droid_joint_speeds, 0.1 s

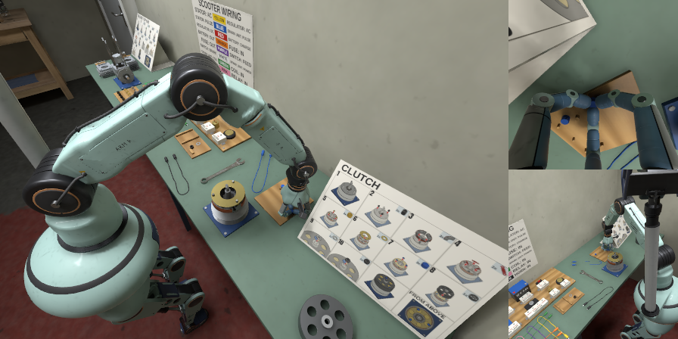R joints 25 49 87 5 38 -149, 494 -240 13, 0 1 -100, -50 87 1, 8, tips 0 -12 132, 10 6 132, -10 6 132. Torso joints 289. Base. Camera 109 -535 736, 41 55 -73, 79 -61 -2

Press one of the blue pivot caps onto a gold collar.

[0.00, -0.23, 0.13, -0.01, 0.10, -0.07, 1.00, 0.000, 0.000, 0.000, 0.000, 0.000, 0.000, 0.000, 0.000, 0.000, 0.000, 0.000, 0.000, 0.00]
